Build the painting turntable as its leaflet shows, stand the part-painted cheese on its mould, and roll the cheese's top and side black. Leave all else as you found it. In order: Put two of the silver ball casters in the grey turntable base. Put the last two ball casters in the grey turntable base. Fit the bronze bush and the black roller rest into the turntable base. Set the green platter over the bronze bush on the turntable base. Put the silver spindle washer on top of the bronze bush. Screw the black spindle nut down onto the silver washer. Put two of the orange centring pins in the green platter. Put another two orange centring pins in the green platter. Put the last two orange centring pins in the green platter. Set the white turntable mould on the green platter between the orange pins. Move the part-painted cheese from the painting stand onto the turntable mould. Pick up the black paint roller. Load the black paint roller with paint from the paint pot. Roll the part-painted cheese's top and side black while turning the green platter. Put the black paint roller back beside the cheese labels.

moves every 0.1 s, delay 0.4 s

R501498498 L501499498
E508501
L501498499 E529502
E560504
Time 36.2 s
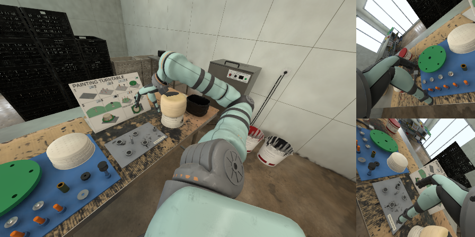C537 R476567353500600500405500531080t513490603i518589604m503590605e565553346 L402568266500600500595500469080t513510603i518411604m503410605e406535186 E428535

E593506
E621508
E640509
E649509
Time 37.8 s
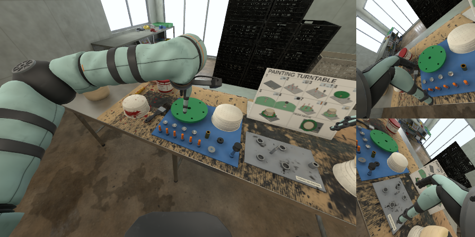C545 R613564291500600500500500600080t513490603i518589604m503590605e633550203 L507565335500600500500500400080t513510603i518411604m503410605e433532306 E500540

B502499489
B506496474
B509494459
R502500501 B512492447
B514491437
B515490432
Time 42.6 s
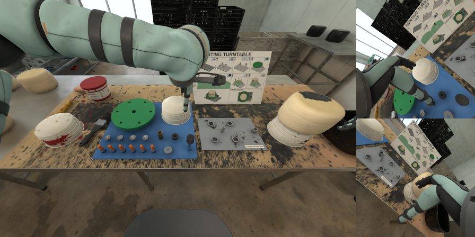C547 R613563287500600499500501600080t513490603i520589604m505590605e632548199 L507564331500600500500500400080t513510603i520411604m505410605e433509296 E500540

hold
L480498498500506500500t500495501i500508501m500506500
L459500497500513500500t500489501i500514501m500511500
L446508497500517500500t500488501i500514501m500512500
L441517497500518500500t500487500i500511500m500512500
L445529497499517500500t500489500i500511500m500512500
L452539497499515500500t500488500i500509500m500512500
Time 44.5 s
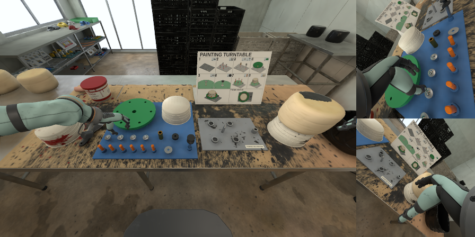C547 R614563287500600499500501600080t513490603i520589604m505590605e633548199 L438605328501600500429500429037t512485604i520436605m505436605e374538262 E500540

hold
hold
hold
hold
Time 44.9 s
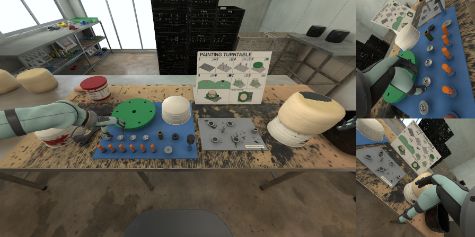C547 R614563287500600499500501600080t513490603i520589604m505590605e633548199 L433609328500600500426500433037t512485604i520435605m505436605e373540259 E500540

hold
hold
L500497499
hold
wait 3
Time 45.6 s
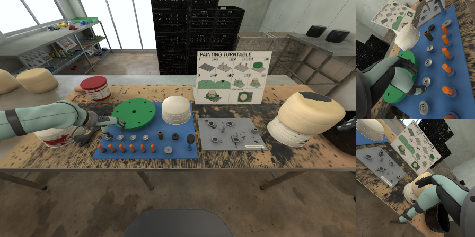C547 R614563287500600499500501600080t513490603i520589604m505590605e632548199 L433609328500600500426500433037t512485604i520435605m505436605e373540260 E500540

R501500499501501501500
R504502500501503503500
R506505502501504505500e501512500
R508508503502506507500e501520502
R510512505503507509500e500526503
R509517508502508511500e499530506
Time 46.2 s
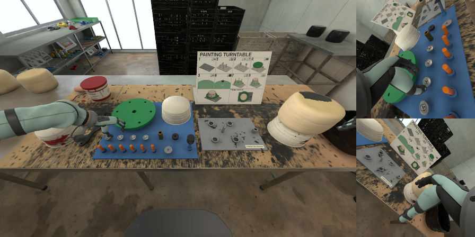C547 R614563287499600500501500600080t513490603i520589604m505590605e632548198 L433609328500600500426500433037t512485604i520435605m505436605e373540260 E500540

R506521512502508514500e499535511 Le500500502
R502525518502508516500e497541516
R497529523501507517500e495544522
R488534528500505519500e493546530
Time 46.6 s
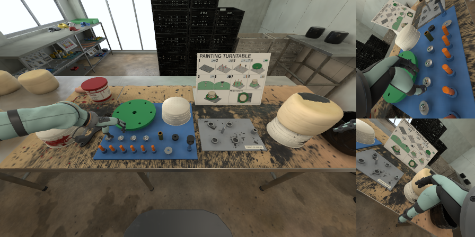C547 R618570290484599504513498599080t513490603i520589604m505590605e632559200 L433609328500600500426500433037t512485604i520435605m505436605e373540260 E500540

R476535536499503520500e490547538
R462533544499500519500e486546547
R448530549498496518500e480543556
R432524552496493517500e475537564
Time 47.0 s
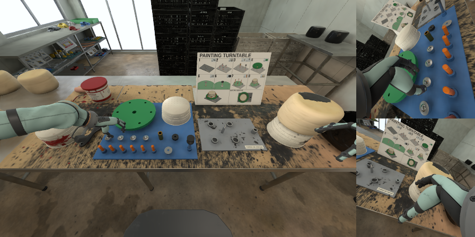C547 R615583301459591507523502597080t513490603i520589604m505590605e630578210 L433609328500600500426500433037t512485604i520435605m505436605e373539260 E500540

R416516552496490514500e470528571
R403507549496487510500e464519575
R393498542497484506500e459509577
R387490531498483501500e454498575
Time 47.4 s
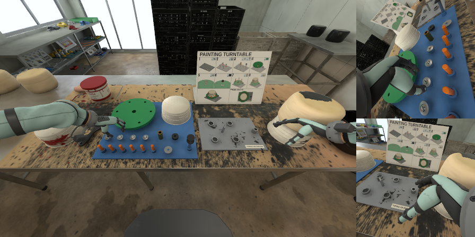C547 R597595318438578502517511598080t513490603i520589604m505590605e625592226 L433609328500600500426500433037t512485604i520435605m505436605e373539260 E500540

R385484519500482497500
R387481507502482492500
R393481496505483488500e447469559
R403482487508484486500e448463550
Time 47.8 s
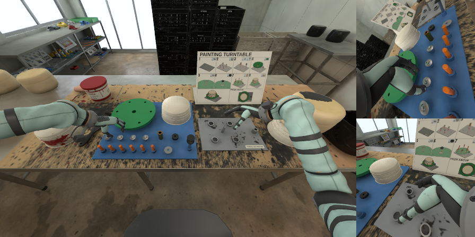C547 R553598338430569482494520598080t513490603i520589604m505590605e611600258 L433609328500600500426500433037t512485604i520435605m505436605e373539259 E500540

R415486481510486485500e449460540
R428489479511488484500e451458531
R441492479513490483500e454458524
R452495481515492484500e458460517
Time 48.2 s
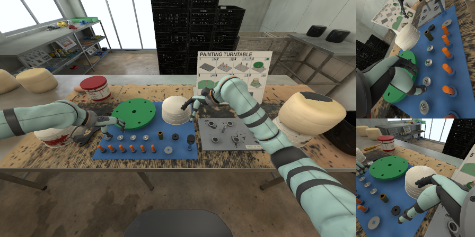C547 R501590339452581467468519593080t513490603i520589604m505590605e583586293 L433609327500600500426500433037t512485604i520435605m505436605e373539259 E500540

R463497484515494486500e463463511
R472498488514496488500e468468506
R480498491512497490500e473473503
R486498493510497492500e479479501
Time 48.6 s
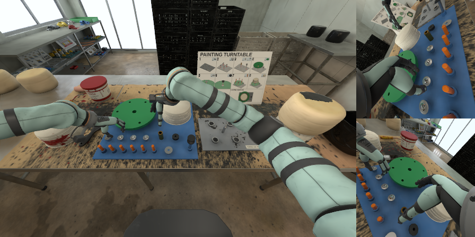C547 R475588332479595478458512590080t513490603i520589604m505590605e563568304 L433609327500600500426500433037t512485604i520435605m505436605e373539259 E500540

R491498496508498494500e484486499
R495498498505499496500e490491499
hold
R501498498501500500500
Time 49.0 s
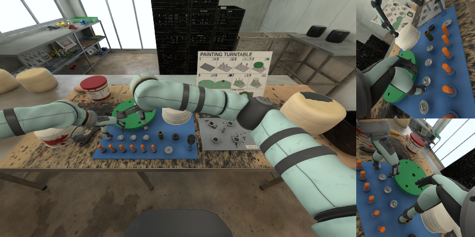C547 R466588328495600493454503589080t513490603i520589604m505590605e554557306 L433609327500600500426500433037t512485604i520435605m505436605e374539259 E500540

hold
hold
hold
hold
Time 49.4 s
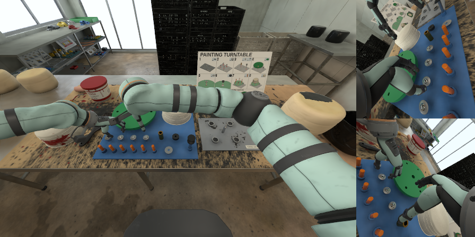C547 R464588328500600500453500588080t513490603i520589604m505590605e549553306 L433609328500600500426500433037t512485604i520435605m505436605e374539259 E500540

hold
R502497498
hold
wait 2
R501516498t500504501i500492501m500495500
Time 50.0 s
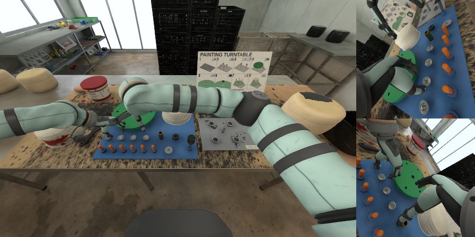C547 R464588328500600500453500588080t513490603i520589604m505590605e549553306 L433609328500600500426500433037t512485604i520435605m505436605e373539259 E500540

R501534498t500510501i500487501m500489500
R501538499t500511501i500486501m500488500
R501534499t500513500i500489500m500488500
R501527499t500511500i500489500m500488500
R501519499t500512500i500491500m500488500
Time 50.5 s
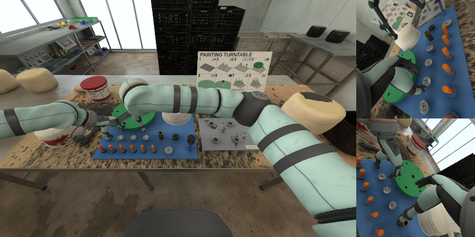C547 R464591328500600500453500588080t513490603i520587605m505589605e550554306 L433609328500600500426500433037t512485604i520435605m505436605e373539259 E500540

R502509498t500505500i500499500m500498500
R501501498t501515499i500494499m500494499
R501499499t500502500i500498500m500497500
Rt500506499i500495499m500495499
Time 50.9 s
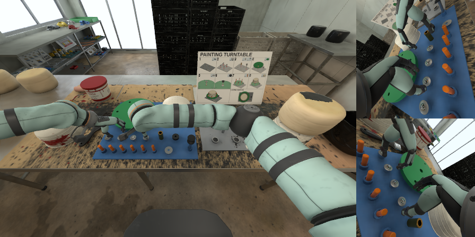C547 R464608328500600500453500588051t513506605i520569606m505572605e550565304 L433609327500600500426500433037t512485604i520435605m505436605e373539259 E500540

Rt501516497i499491499m500489498
Rt500499500i500501500m500499500
Rm500502501
hold
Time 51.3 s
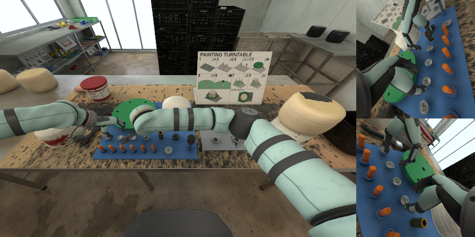C547 R464609328500600500453500588036t513516604i520564605m505566605e550566304 L433609328500600500426500433037t512485604i520435605m505436605e373539259 E500540

R501500499 L501500499
R501509499 L501510499
R501517499 L501519499
R501518500 L501519499
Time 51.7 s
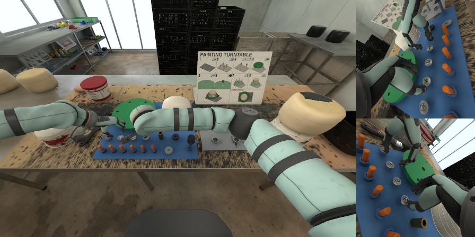C547 R464609328500600500453500588030t513519604i520563605m505562605e550566304 L433609328500600500426500433037t512485604i520435605m505436605e373539259 E500540

R500514499 L501514499
R501506499 L501507499
R501500499t500499500
hold
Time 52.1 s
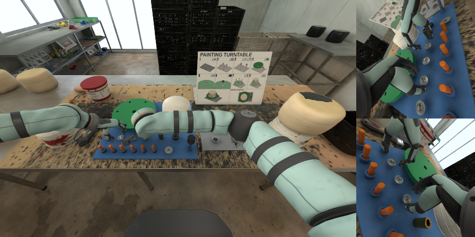C547 R464614328500600500453500589037t513515604i520565605m505565605e550568303 L433614328500600500426500433037t512485604i520435605m505436605e374541260 E500540

hold
hold
hold
L502498499
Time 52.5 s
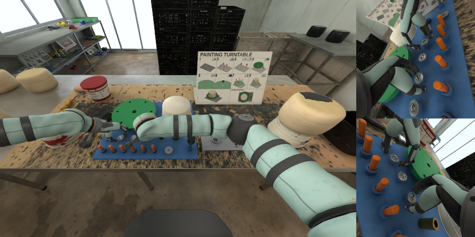C547 R464618328500600500453500588038t513514604i520565605m505565605e550571303 L433618328500600500426500433037t512485604i520435605m505436605e374543261 E500540

hold
L502498499
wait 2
R501499499500499500500t500503500i500498500m500497500 L501498499500501500500t500498500i500502500m500502500
Rt500505500i500495500m500495500 Lt500496500i500504500m500504500
R502498499500499500500m500495500 L501498499500502500500i500504500
R502498499500498500500t500504500i500495500m500495500 Lt500496500i500504500m500504500
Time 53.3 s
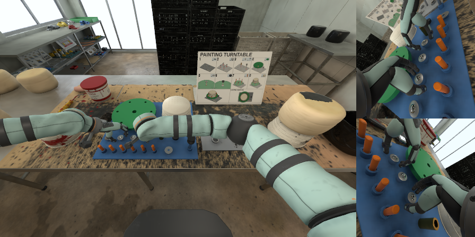C547 R464618328500600500453500588038t513514604i520565605m505565605e550571303 L434618328500600500426500433037t512485604i520435605m505436605e374543262 E500540

R501498499500498500500t500504500i500495500m500495500 L501499499500501500500i500504500m500504500
Ri500495500m500495500 L501499499500502500500t500497500i500504500m500504500
R501498499500498500500t500504500i500495500m500495500 Lt500497500i500504500m500504500
Rt499500500i500499500m500499500 L501498498500501500500i500504500m500504500
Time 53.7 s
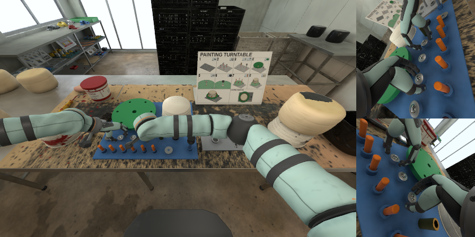C547 R464618328500600500452500588030t513518604i520561605m505561605e550571303 L434618328500600500424500435031t512483604i520439605m505439605e374543262 E500540

R501499498500499500500t500507498i500498499m500497498 L501498498500501500500t500501500i500501500m500499500
R501497498500499500500t501513496i499495498m500495497 L501497499500502501500t501495499i500502499m500502499
R501489499t502517495i499493498m500493497 L503490500t501488497i499504498m500504498
R503480499t501515496 L506480500500500500500t502484496i499507498m500507498
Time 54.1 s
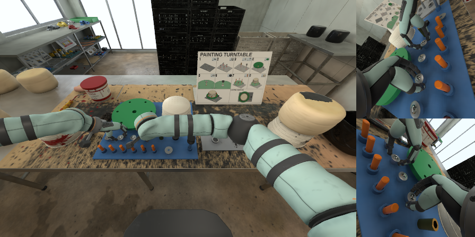C547 R464618328500600500449500586023t513520605i520556606m505556606e551571303 L434618328500600500423500437024t513480604i520443605m505443605e374543262 E500540

R508471499i499492498m500492497 L513471501500499500500
R513465499 L523467503500498500500m500507498
R521457499 L539471507500496500500t501486496i499508498
R530454499 L553478510500495500500
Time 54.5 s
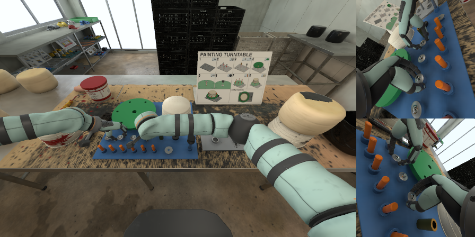C547 R464616328501600500449501586021t513522604i520556605m505556605e551570303 L434616328500600499421500438022t513479604i520444605m505444605e374543262 E500540

R545466499 L558486511500495500500
R557482498 L559494511500494500500
R563492498 L559498511501494500500e535506542
R564497498 L558498510501495499500e539505539
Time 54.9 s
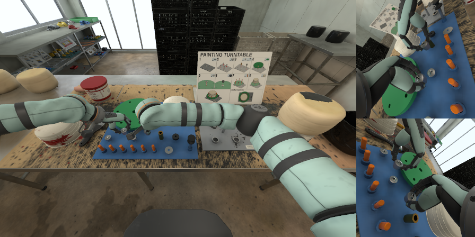C547 R469602328500600500449500586021t513522604i520556605m506555605e557562306 L444604330500600499424500435021t513478604i520444605m506444605e377540266 E500540

R563498498 L557498510501495499500
R563499497500501500500 L557498510501494500500
R564499497 L558499510501494500500
R564499498 L558499510501494500500
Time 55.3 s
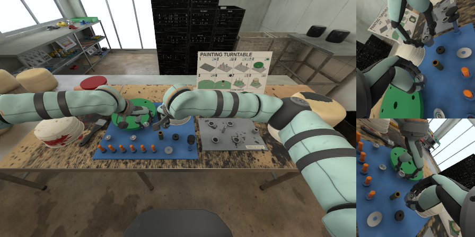C547 R492592327500600500448500586021t513522604i520556605m506555605e578557304 L469601335500600499429499429021t513478604i520444605m506444605e389541284 E500540

R564499499499501499500 L557498510501494499500
R564499499 L557498511501495499500
R563500498 L557500511500495499500
R561502498 L555501510501494499500
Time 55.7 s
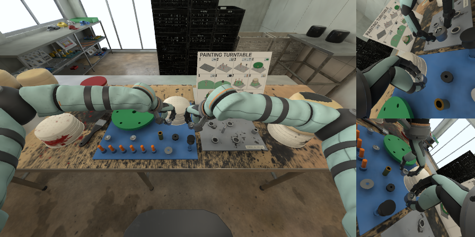C547 R519592327499600501449499586021t513522604i520556605m506555605e604557292 L494601340500600499435499424021t513478604i520444605m506444605e410544299 E500540

R555512498 L551503509501495500500
R547524498 L547506509501495500500
R534530499 L538511508501496499500e547510494
R521530500500501499500 L528515506501497499500
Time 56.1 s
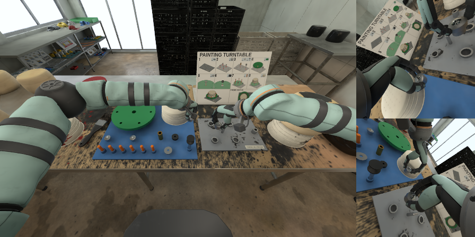C547 R546593327499600500450499586021t513522604i520556605m506555605e624551271 L519602346500600499442499419021t513478604i520444605m506444605e434546306 E500540

R510525499 L517516504
R504518498 L508514502501499499500
R501509498 L502508500t500486496m499507497
hold
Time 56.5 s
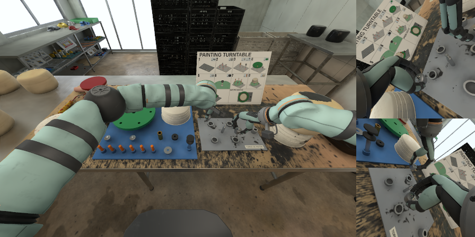C547 R567602326499600500450500586021t513522604i520556605m506555605e631548255 L540605350499600499448499414021t513478604i520444605m506444605e457549305 E500540

hold
hold
R499499499 L499498499
hold
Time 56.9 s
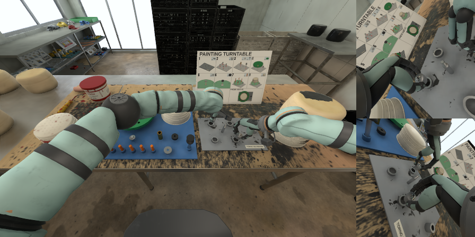C547 R571611326500600500450500587021t513522604i520556605m506555605e632551253 L545611351500600500450500414021t513478604i520444605m505444605e465553303 E500540

L499498498
hold
Rt502515496m499493498
hold
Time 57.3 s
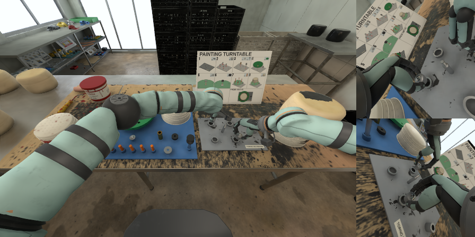C547 R571611326500600500450500587021t513522604i520556605m506555605e632551253 L545611351500600500450500414021t513478604i520444605m505444605e465553303 E500540

R498497499 L498498499
R497497499 L497498498
R497498499 L497498498
hold
hold
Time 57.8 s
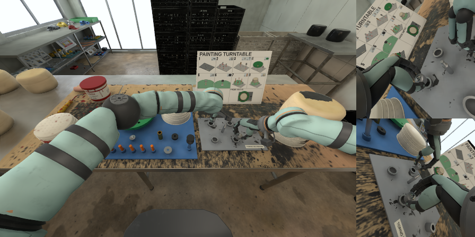C547 R571611326500600500450500587021t514522604i520556605m505555605e632551253 L545611351500600500450500414021t513478604i520444605m505444605e465553303 E500540

hold
R499499499 L499499499
R499501500 L498501499
R500501500 L498502499
R500500499 L498501500
R499501499 L498501499
